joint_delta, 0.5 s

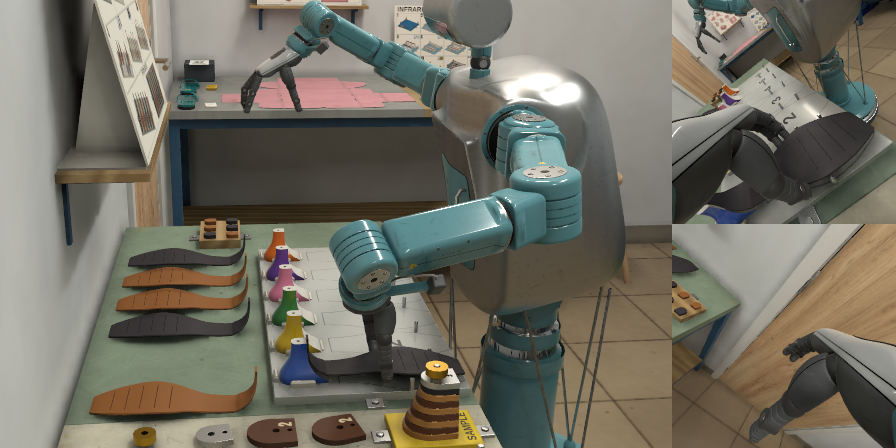R joints 114 81 -70 117 82 -85 36, 503 -378 210, 0 0 -100, 100 0 0, 96, tips 15 -12 123, 24 105 124, 6 106 125. L joints 106 82 -97 67 127 -102 -103, 398 531 40, -15 -1 -99, 3 100 -1, 66, tips 15 -4 124, 24 -87 125, 7 -82 126. Torso joints 166. Base. Camera 600 1602 602, -12 -94 -32, -99 12 2

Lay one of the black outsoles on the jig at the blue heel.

Ri500500500m500500500 L489498497498503511492501t500501500i500499500m500499500 B500500500
